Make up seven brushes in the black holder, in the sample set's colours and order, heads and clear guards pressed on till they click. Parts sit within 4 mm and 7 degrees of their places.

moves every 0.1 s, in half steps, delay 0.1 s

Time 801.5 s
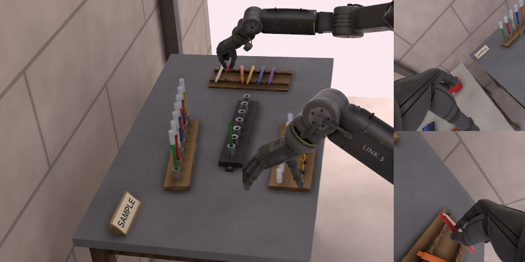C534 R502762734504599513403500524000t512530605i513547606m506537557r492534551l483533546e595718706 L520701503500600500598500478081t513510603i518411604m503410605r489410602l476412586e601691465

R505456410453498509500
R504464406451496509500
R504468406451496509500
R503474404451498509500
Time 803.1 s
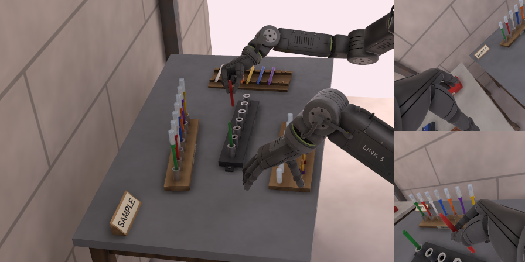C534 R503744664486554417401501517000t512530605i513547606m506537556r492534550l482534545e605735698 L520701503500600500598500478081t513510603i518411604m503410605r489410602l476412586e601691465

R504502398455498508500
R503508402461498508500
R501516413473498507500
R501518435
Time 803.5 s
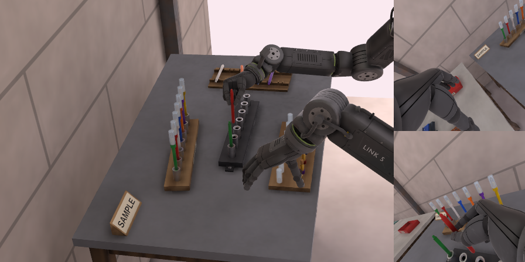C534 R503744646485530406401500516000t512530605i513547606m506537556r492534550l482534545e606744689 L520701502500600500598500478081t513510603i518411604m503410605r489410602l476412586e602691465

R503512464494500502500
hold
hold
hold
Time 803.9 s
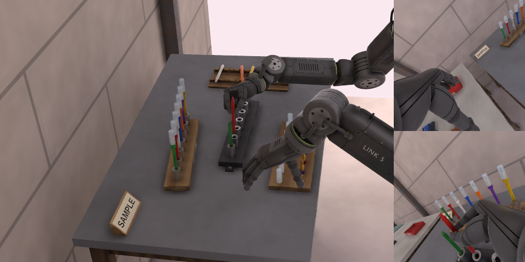C534 R503746639485526405401500516000t512530605i513547606m506537556r492534550l482534545e606747683 L520701503500600500598500478081t513510603i518411604m503410605r489410602l476412586e602691465

hold
R498512501499500498500
R496524499498500494500
R496530499
R498530501
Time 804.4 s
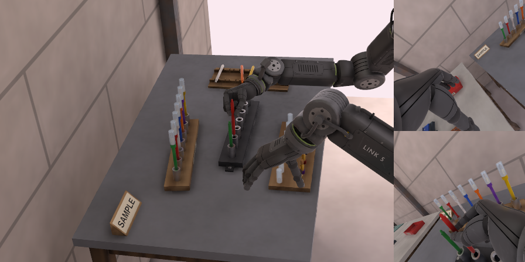C534 R503748639486526404401502515000t512530605i513547606m506537556r492534550l482534545e606748683 L520701502500600500598500478081t513510603i518411604m503410605r489410602l476412586e602691465

R500532500
R502534499
R502534499
R502534501
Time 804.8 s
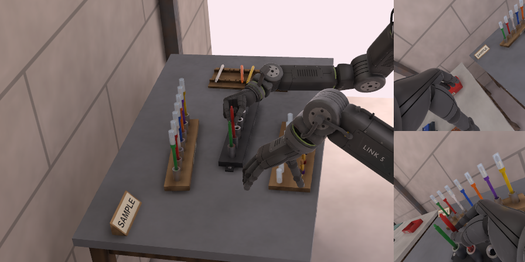C534 R502754639486526404401503515000t512530605i513547606m506537556r492534550l482534545e606749681 L520701502500600500598500478081t513510603i518411604m503410605r489410602l476412586e602691465

R502528501
R502524501
hold
Rt502507497r500501499
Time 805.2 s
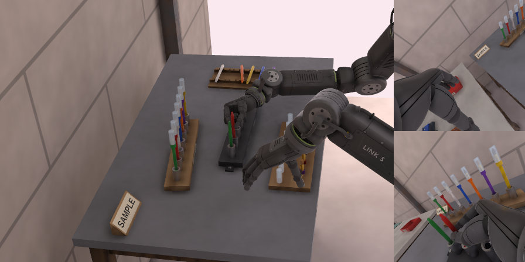C534 R502758639486526404401503515000t512530605i513547606m506537556r492534550l482534545e606750679 L520701502500600500598500478081t513510603i518411604m503410605r489410602l476412586e602691465

hold
hold
hold
R500502500
Rt500504499i500496499
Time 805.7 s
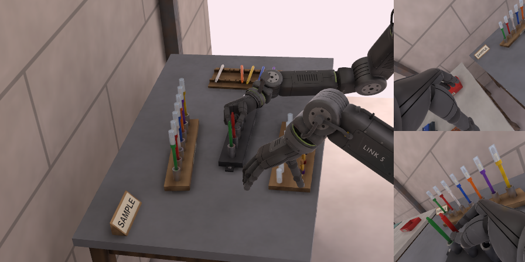C534 R502759639486526404401503515000t513530604i513546606m506537556r492535549l482534545e606750679 L520702502500600500598500478081t513510603i518411604m503410605r489410602l476412586e602691465

Rt499500500i500499500
Rt500499500i500501500
Rt500498500i500501500
Rt500498500i500502500
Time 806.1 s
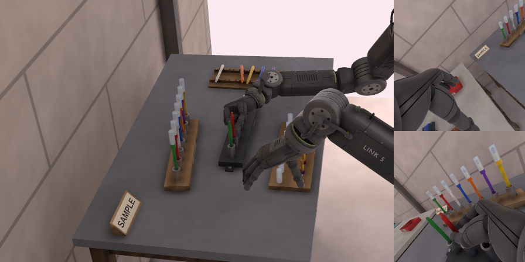C534 R502759639486526404401503515001t513529604i513547607m506537556r492535549l482534545e606750679 L520702502500600500598500478081t513510603i518411604m503410605r489410602l476412586e602691465

Rt500498500i499505500
Rt500494500i499512499m500500503r500500502l500500501
Ri499512498m500499504r500498503l500499503
Rt499497500i499506498m500500505
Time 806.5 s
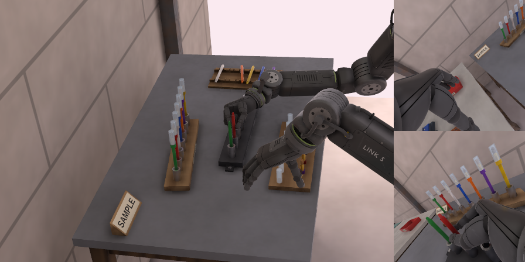C534 R502759639486526404401503515006t513525605i513550607m506537556r492535550l482534545e606750679 L520701502500600500598500478081t513510603i518411604m503410605r489410602l476412586e602691465

Rt500501500m500500502r500499503l500499503
R504498515502500499500t499503500i500499501m499500502
R507490542
R508484568510500497500i500498500m500500502r500500502l500500501
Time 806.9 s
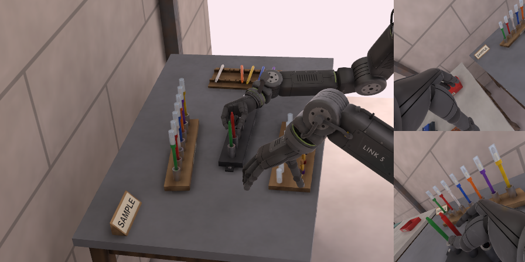C534 R502759640486526404401503515011t513523605i512556605m506537560r492534554l482533549e606750679 L520702502500600500598500478081t513510603i518411604m503410605r489410602l476412586e602691465

R506484583524500496500
R502486586535500493500m500500501
R498490585544500492500
R497492582545502492500
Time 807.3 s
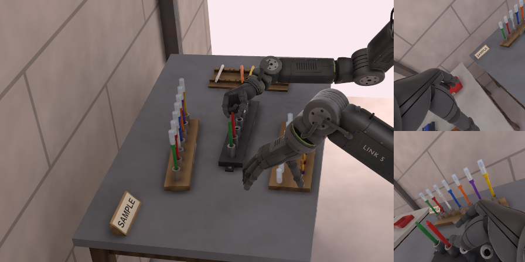C534 R503756652486537408401503516008t512524605i513554605m505536562r492534555l482533550e607745687 L520701503500600500598500478081t513510603i518411604m503410605r489410602l476412586e602691465

R495494580545502492500
R494494576545502492500
R494496576545500492500
R494498576545500490500
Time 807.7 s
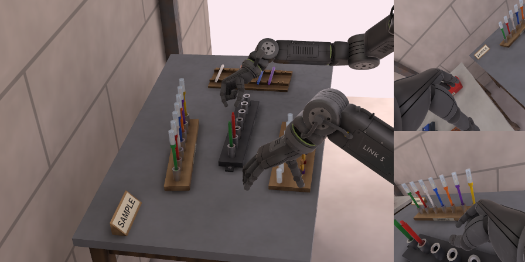C534 R502756667488561421402504518008t512524605i513554605m505536562r492534555l482533550e605737696 L520701503500600500598500478081t513510603i518411604m503410605r489410602l476412586e602691465

R494498576545500490500
R494498576545502492500
R493498574545502492500
R493500574545502492500
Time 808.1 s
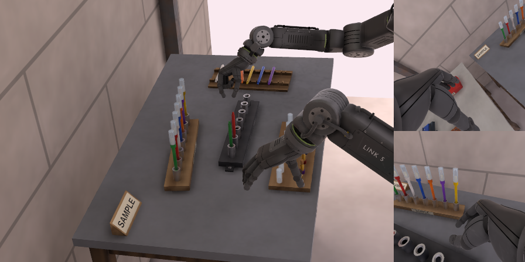C534 R501756681492580441402504519008t512524605i513554605m505536562r492534556l482533550e602730701 L520701503500600500598500478081t513510603i518411604m503410605r489410602l476412586e602691465

R493500574545500492500
R493502574545500492500
R493502574545502492500
R491504573545502492500
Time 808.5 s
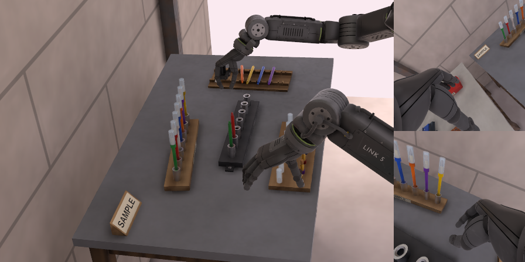C534 R500757694496593464402504521008t512524605i513554605m505536562r492534556l482533550e598725703 L520701503500600500598500478081t513510603i518411604m503410605r489410602l476412586e602691465

R491504573545502492500
R491506573545500490500
R493506572545500490500
R493508572545502492500
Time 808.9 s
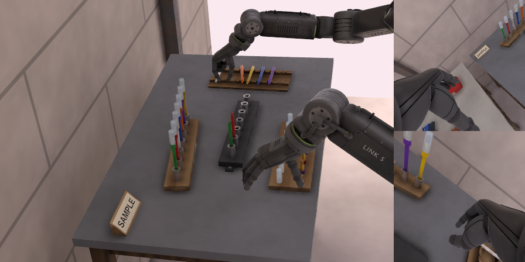C534 R498758708501600490403503522008t512524605i513554605m505536562r492534556l482533550e595721704 L520701503500600500598500478081t513510603i518411604m503410605r489410602l476412586e602691465

R493508572545502492500
R491510573545502492500
R491510573547500491500
R491514573547500491500
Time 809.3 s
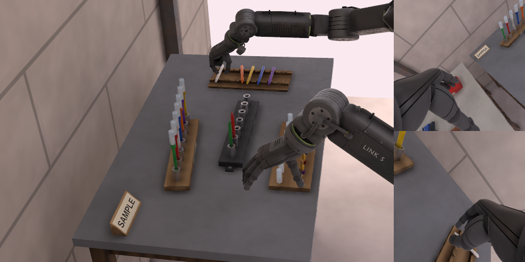C534 R496759722507598517403502524008t512524605i513554605m505536562r492534556l482533550e591718703 L520701503500600500598500478081t513510603i518411604m503410605r489410602l476412586e602691465

R491516573545500492500
R491522573540500493500
R491528569528500497500
R496528553516500498500
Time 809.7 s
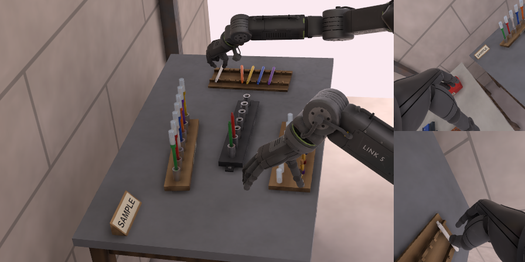C534 R495761736512590542403501524008t512524605i513554605m505536562r492534556l482533550e586717700 L520701503500600500598500478081t513510603i518411604m503410605r489410602l476412586e602691465

R498520532
hold
hold
hold
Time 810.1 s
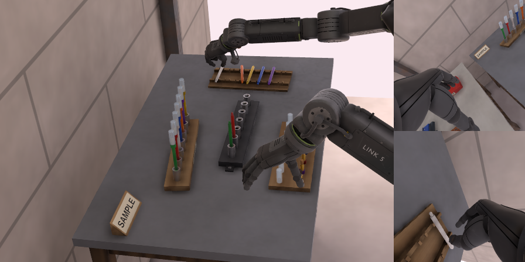C534 R494765743513587548403501524008t512524605i513554605m505536562r492534556l482533550e582716698 L520701503500600500598500478081t513510603i518411604m503410605r489410602l476412586e602691465

hold
R501522498
R501544498
R501554498
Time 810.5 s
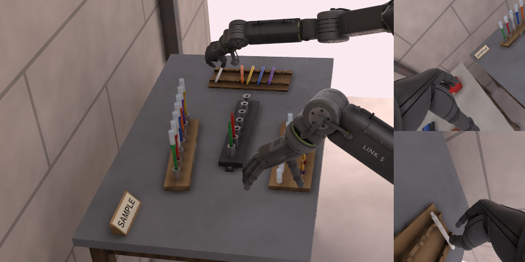C534 R494767743513587548403501524008t512524605i513554605m505536562r492534556l482533550e582717698 L520701503500600500598500478081t513510603i518411604m503410605r489410602l476412586e602691465

R502548499
R502530499
hold
hold
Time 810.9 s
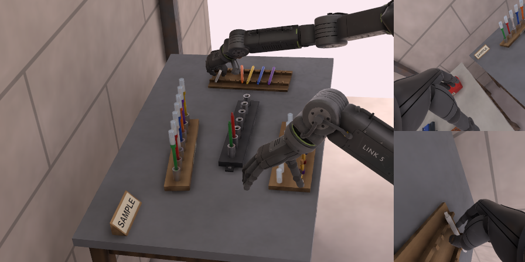C534 R494774743513587548403501525008t512524605i513554605m505536562r492534556l482533550e580719694 L520702503500600500598500478081t513510603i518411604m503410605r489410602l476412586e602691465

Rt500503500i500497500
Rt500506500i500495500
hold
Rt500506500i500495500
Rt500505500i500495500
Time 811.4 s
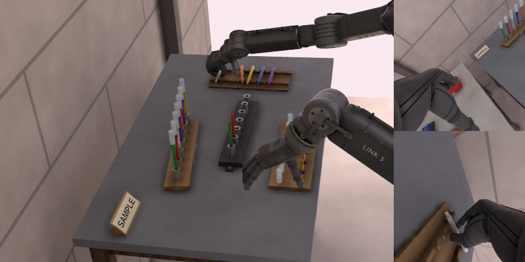C534 R494774743513587548403501524002t512529605i513550605m505536562r492534556l482533550e580719694 L520701503500600500598500478081t513510603i518411604m503410605r489410602l476412586e602691465

Rt500503500i500496500
Rt501505498i501494498m500500499r500500499l500500499
Rt501506497i501493497m500500497r500500498l501500498
R501498502t501510497i501491497r500500497
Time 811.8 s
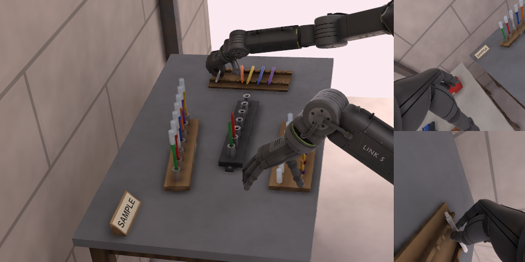C534 R494774743513587548403501524000t512531605i513549606m505536562r492534555l482533550e580719694 L520702503500600500598500478081t513510603i518411604m503410605r489410602l476412586e602691465

R502478499m500500497l501500498
R503456497497500503500t501509498m500500497r500500498l500500498
R505436480487502506500r500500498e530484535
R510426460473502509500
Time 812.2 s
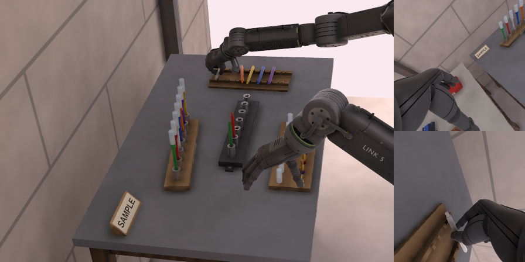C534 R494771742512587548403500524000t512531605i513548606m505537559r492533552l483533547e581718696 L520702503500600500598500478081t513510603i518411604m503410605r489410602l476412586e602691465

R513430441464504512500m500500498r500501498l500501499
R514440430458504513500
R516452421454504514500
R515460417454504514500
